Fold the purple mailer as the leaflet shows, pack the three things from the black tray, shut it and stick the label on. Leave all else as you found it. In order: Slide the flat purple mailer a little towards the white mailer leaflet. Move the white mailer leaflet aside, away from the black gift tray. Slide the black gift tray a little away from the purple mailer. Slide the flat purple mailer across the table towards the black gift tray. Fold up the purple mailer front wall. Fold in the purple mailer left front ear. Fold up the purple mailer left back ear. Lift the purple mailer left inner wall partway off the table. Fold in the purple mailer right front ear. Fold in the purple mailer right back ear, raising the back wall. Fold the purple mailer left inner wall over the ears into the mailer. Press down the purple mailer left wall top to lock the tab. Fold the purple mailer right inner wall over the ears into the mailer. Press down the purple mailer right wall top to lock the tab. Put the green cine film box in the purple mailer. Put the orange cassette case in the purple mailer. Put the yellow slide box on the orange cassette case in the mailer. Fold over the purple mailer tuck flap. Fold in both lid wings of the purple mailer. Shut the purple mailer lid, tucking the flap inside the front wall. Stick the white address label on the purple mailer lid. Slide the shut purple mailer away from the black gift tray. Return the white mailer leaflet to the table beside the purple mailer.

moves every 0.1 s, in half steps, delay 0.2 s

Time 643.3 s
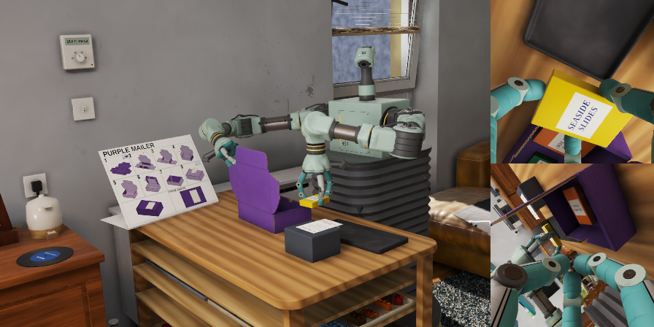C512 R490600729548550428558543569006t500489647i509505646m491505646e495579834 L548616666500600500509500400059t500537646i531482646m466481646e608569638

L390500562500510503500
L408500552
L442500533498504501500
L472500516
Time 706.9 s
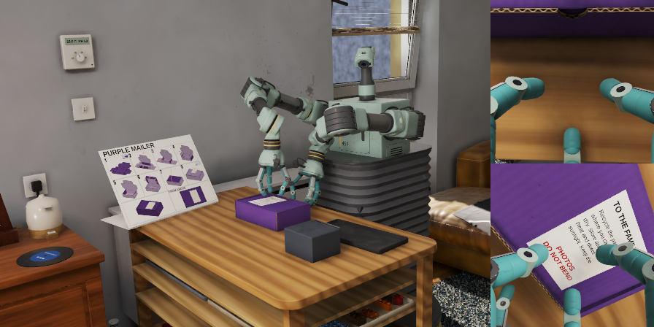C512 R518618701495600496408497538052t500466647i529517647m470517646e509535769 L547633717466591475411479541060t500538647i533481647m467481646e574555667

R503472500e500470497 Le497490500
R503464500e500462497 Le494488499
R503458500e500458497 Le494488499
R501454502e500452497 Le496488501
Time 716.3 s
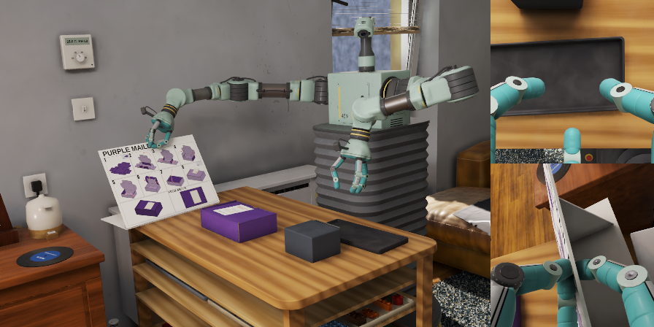C512 R406579748460570441505566575000t500492642i505505642m492498640e492536817 L576605647475595482411485543060t500538646i533482646m467481646e653530631

R554448450
R562450443t500520487
R567454440
R565456441e510452490
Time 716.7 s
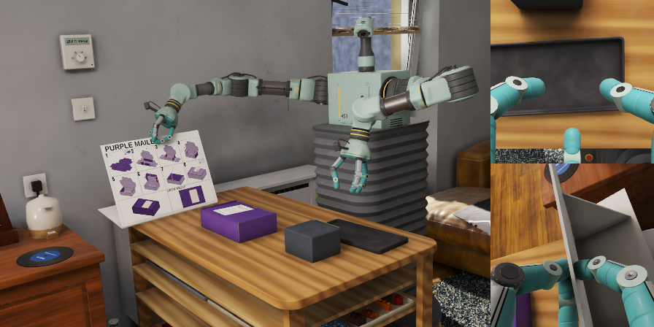C512 R411573742460570441506566575000t500492642i505505642m493499641e492532819 L576605647475595482411485543060t500538646i533482646m467481646e653530631

R551436455e510448484
R532412473i478480478e512446480
R515388490t500521486m528490478e514444476
R507386499e514446473
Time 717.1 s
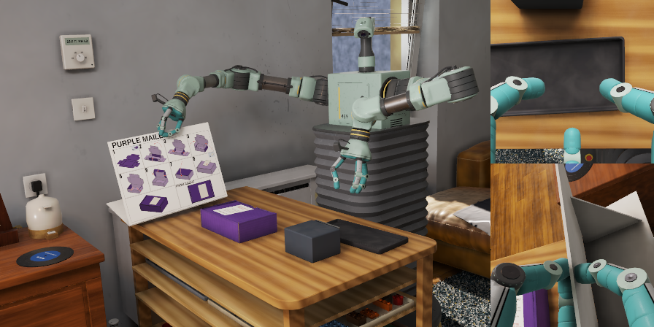C512 R420565733460570441505566575000t500492643i502508641m493498641e494524819 L576605647475595482411485543060t500538646i533482646m467481646e653530631

R504414502i480479478
R504450502
hold
Rt500522485i479478477
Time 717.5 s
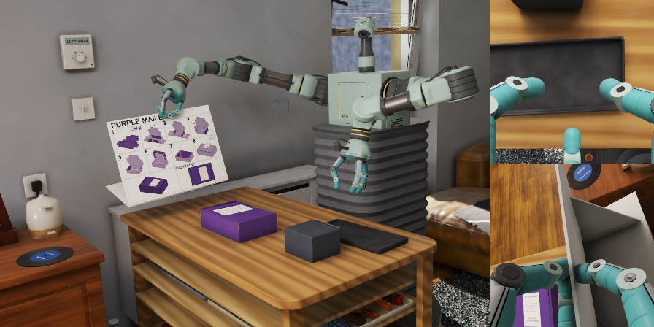C512 R421548733460570441506566575000t500492643i502507642m493498641e496515817 L576605647475595482411485543060t500538646i533482646m467481646e653530631

hold
Rm529491477
hold
Ri480477477
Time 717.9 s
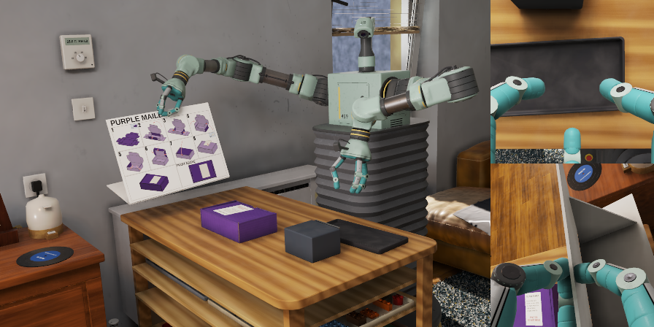C512 R421547732460570441506566575000t500492643i502507642m493498641e496514816 L576605647475595482411485543060t500538646i533482646m467481646e653530631

hold
hold
R503502503m529492477
hold
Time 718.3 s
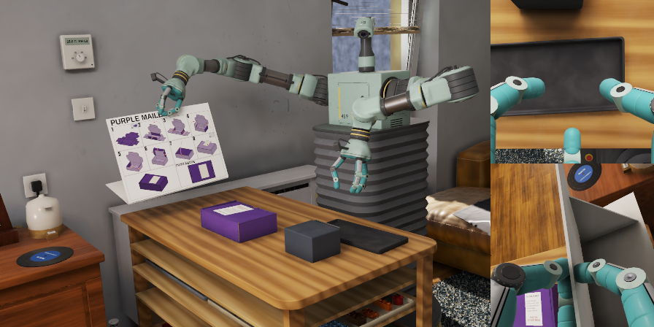C512 R421547733460570441505566575000t500492643i503507642m493498641e496514816 L576605647475595482411485543060t500538646i533482646m467481646e653530631

Ri480476477
R504500502
Rm529492478
hold
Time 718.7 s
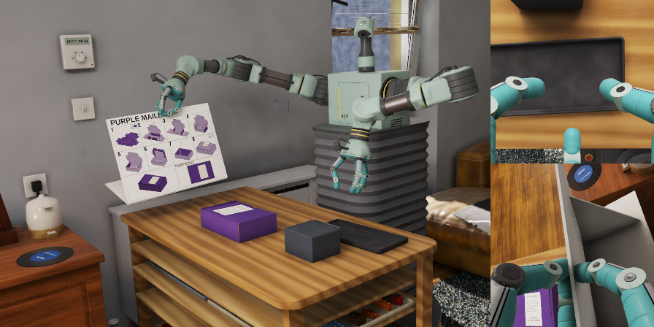C512 R421547733460570441505566575000t500492643i503507642m493498641e496514816 L576605647475595482411485543060t500538646i533482646m467481646e653530631

Rm529493478
R515498503500496500500
R537496503500486500500i480476476
R563494505498474501500
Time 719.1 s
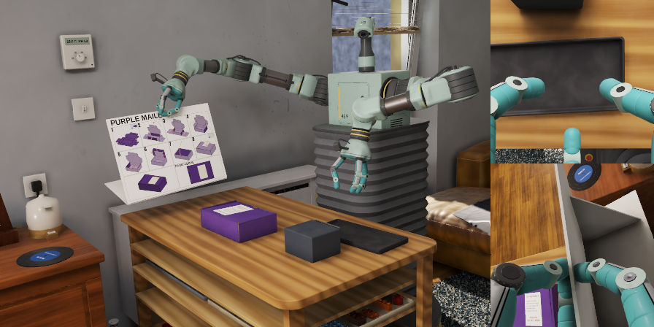C512 R421547733460570441505566575000t500492643i503507642m493498641e496514816 L576605647475595482411485543060t500538646i533482646m467481646e653530631

R589494504498460501500i480475476
R603496505499450498500
R612498503499444498500
R613500505499442498500m529494479
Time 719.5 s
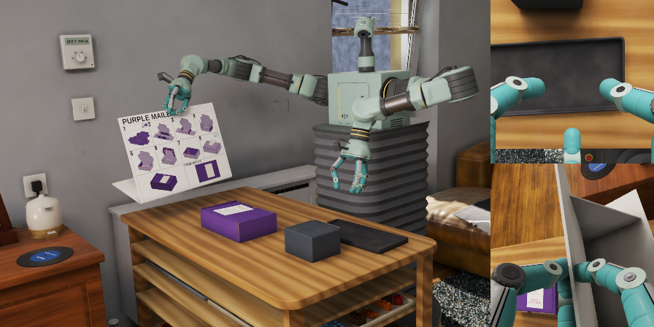C512 R433547733471570435491566575000t500492643i503507642m493498641e497515824 L576605647475595482411485543060t500538646i533482646m467481646e653530631

R615500504500440500500
R615498504500440500500
R615500501500440500500
R615500501499442498500i480475475
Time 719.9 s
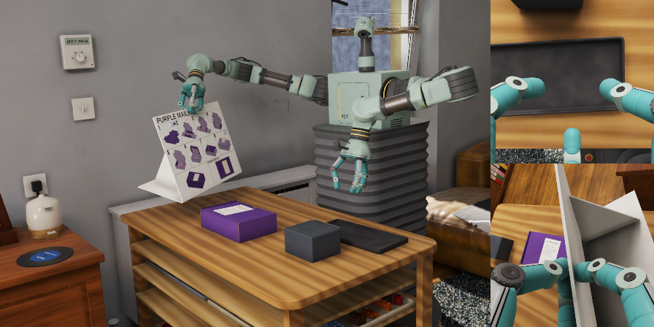C512 R452547733494570429467566568000t500492643i503507642m493498641e498517831 L576605647475595482411485543060t500538646i533482646m467481646e653530631

R615500501499442498500i480474475m529495479
R615500501500442497500
R615500501502440499500e499494486
R614500499500440500500e498492478
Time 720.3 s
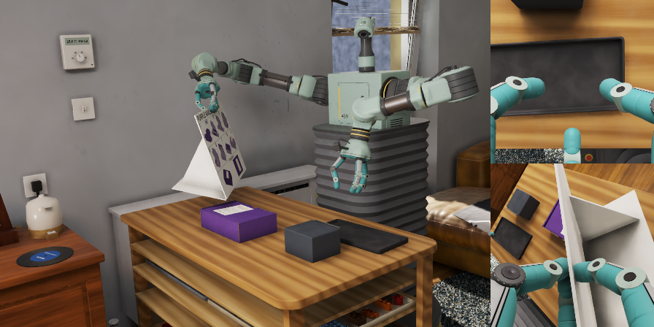C512 R468547732514570430450566556000t500492643i503506642m493498641e498519833 L576605647475595482411485543060t500538646i533482646m467481646e653530631

R615498498500440500500e497490474 Le496492501
R615500498500442500500e494494468
R615500498500442500500m529496480e495492465
R614504499500442500500i480474475
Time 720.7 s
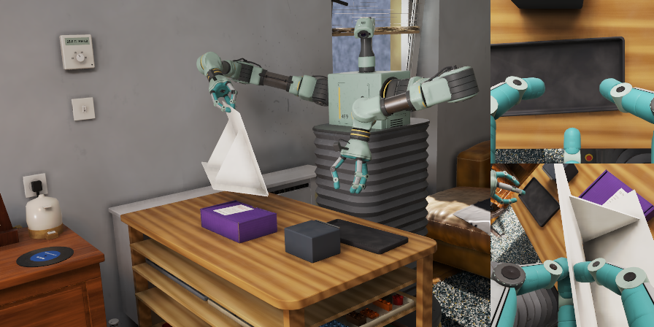C512 R490546732539570440433566534000t500492643i503506642m493498641e497518830 L576605647475595482411485543060t500538646i533482646m467481646e653529631

R614506499499442498500
R607522500500454497500
R594546500500470497500i480473474
R569576502i479478477m528490477
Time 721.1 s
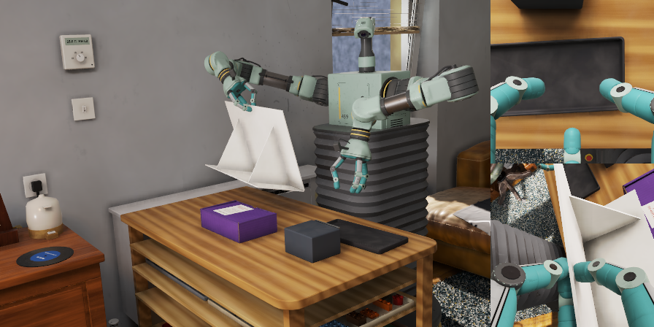C512 R508548732555570455426566511000t500492643i503506642m493498642e496518826 L576605647475595482411485543060t500538646i533482646m467481646e653529632

R541598502500496500500i481475476m525493481
R518598503e491538502
R504580502i481474476m526494482
R493562498 L501502502
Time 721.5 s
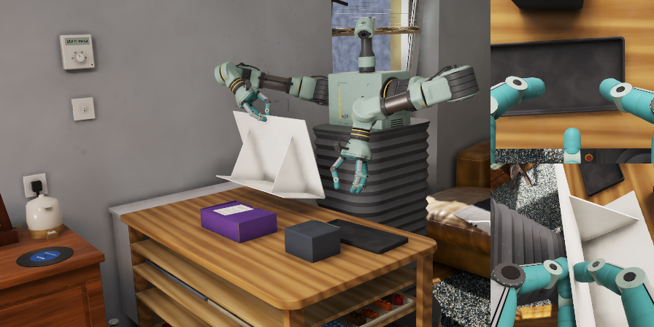C512 R517561732558570459425566507000t500492643i503506642m493498641e495524826 L576605647475595482411485543060t500538646i533482646m467481646e653529632

R483554488
R471552480
R461548472
R455542467
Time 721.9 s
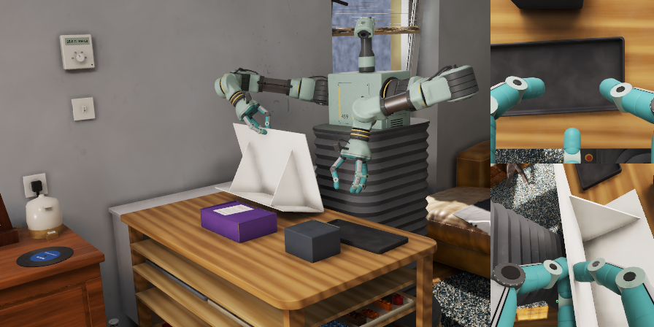C512 R515571730558570458425566507000t500492643i503506642m493498642e494528824 L576605647475595482411485543060t500538646i533482646m467481646e653529631

R452538464i479478477m528490478
R460534471
R475526482i481475476m525495482
R491518492t500512493i488487489m513496492
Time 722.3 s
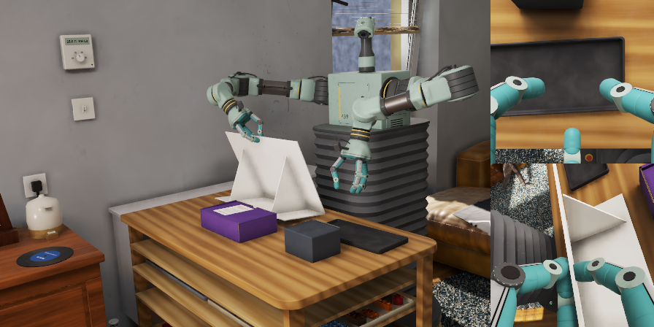C512 R507576725558569458426567507000t500491644i503506642m493497641e492532817 L576605647475595482411485543060t500538646i533482646m467481646e653529631

R500512500t500501500i499500500m501500500
Rt500499500i501501500m499501500
Rt500498500i503501500m498502500
Rt500497499i503500500m498502500
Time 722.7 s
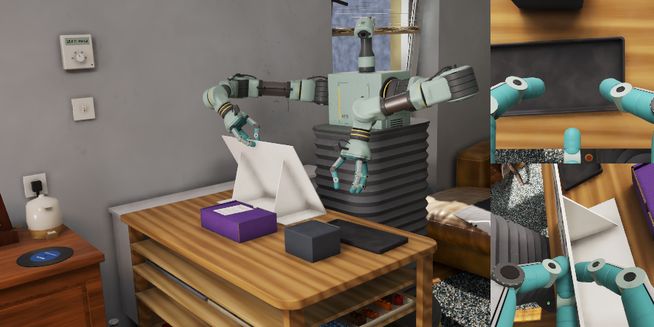C512 R505578723558570458426567507002t500489645i504507643m492497642e492533815 L576605647475595482411485543060t500538646i533482646m467481646e653529631

Rt500494500i508502501m494506502
Rt500493501i511502502m493508503
Rt500494502i512502503m493509504
Rt500496502i507502503m493508504
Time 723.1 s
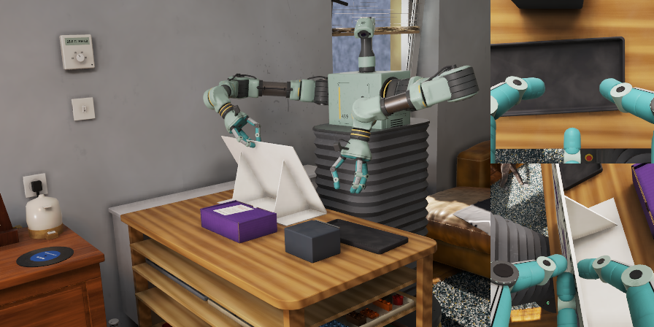C512 R505578723558570458426566507014t500483645i512509644m486502643e492533815 L576605647475595482411485543060t500538646i533482646m467481646e653529632

Rt500497501m494508503
Rm496508502
Rm497508501
Rm499508501
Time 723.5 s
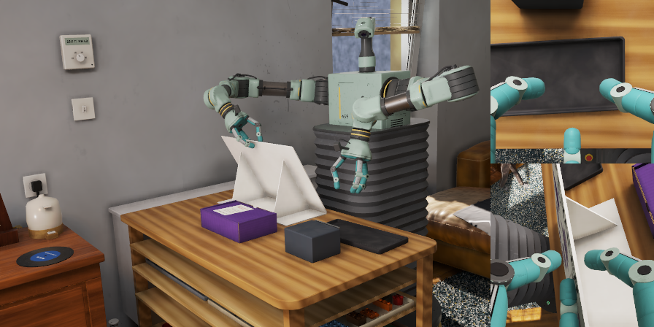C512 R505578723558570458426566507027t500479646i519511647m480507646e492533815 L576605647475595482411485543060t500538646i533482646m467481646e653529631

Rm500508501
Rm500508501
Rm500508501
R491494508t500498500i502501500m498508501
R477478516
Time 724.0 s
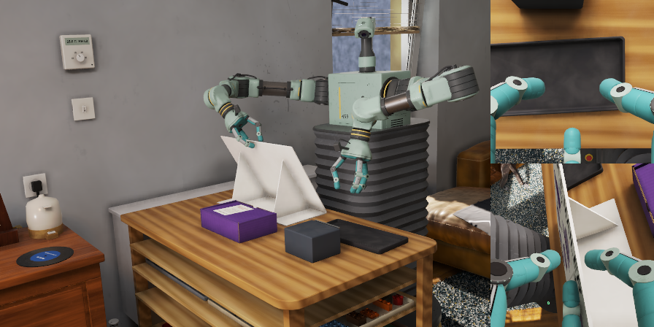C512 R505578723558570458426566507029t500479646i519511647m480511646e492533815 L576605647475595482411485543060t500538646i533482646m467481646e653529631

R463450531t500498500
R458420543
R476402556t500491501i508504500m493502500e511444529
R508398566t500483500i515508500m487503499
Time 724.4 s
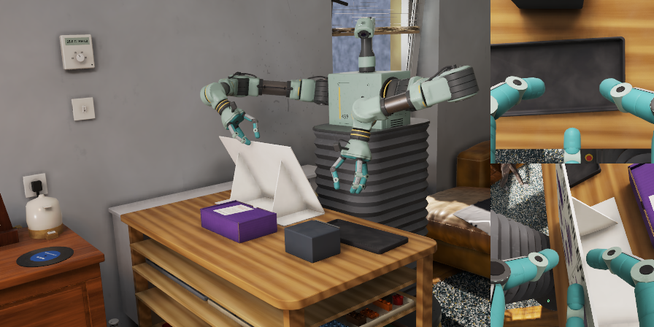C512 R501573726558570458425566507035t500476646i520512647m478518647e492531816 L576605647475595482411485543060t500538646i533482646m467481646e653529631

R547416575m488502499
R579444583
R584470573i503502500
R562486550
